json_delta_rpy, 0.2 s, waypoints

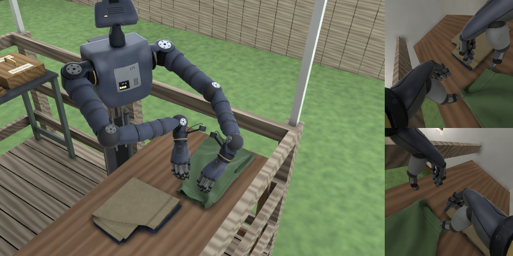R 529 42 152, 15 15 -98, 70 -72 0, 44, tips 15 17 124, 21 76 125, 4 76 125, -12 78 122, -28 79 109. L 633 69 154, -12 -1 -99, -8 100 0, 52, tips 15 -13 125, 21 -80 126, 4 -81 125, -13 -81 122, -28 -83 110. Base. Camera 1447 -637 1224, -64 49 -59, 60 80 2

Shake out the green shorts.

{"right": {"position": {"x": 0.3, "y": 0.4, "z": -23.1}, "grip": 0.45, "thumb": {"thumb_x": 0.0, "thumb_y": -0.4, "thumb_z": 0.1}, "index": {"index_x": 0.1, "index_y": 0.5, "index_z": 0.0}, "middle": {"middle_x": 0.0, "middle_y": 0.1, "middle_z": -0.1}, "ring": {"ring_x": -0.1, "ring_y": 0.6, "ring_z": 0.0}, "little": {"little_x": 0.0, "little_y": 0.2, "little_z": 0.0}}, "left": {"position": {"x": 0.3, "y": -0.8, "z": -23.8}, "grip": 0.54, "thumb": {"thumb_x": 0.0, "thumb_y": -0.1, "thumb_z": 0.0}, "index": {"index_x": 0.0, "index_y": 0.2, "index_z": 0.0}, "middle": {"middle_x": 0.1, "middle_y": -0.4, "middle_z": -0.1}, "ring": {"ring_x": 0.0, "ring_y": -0.2, "ring_z": 0.0}, "little": {"little_x": -0.1, "little_y": 0.0, "little_z": 0.0}}}
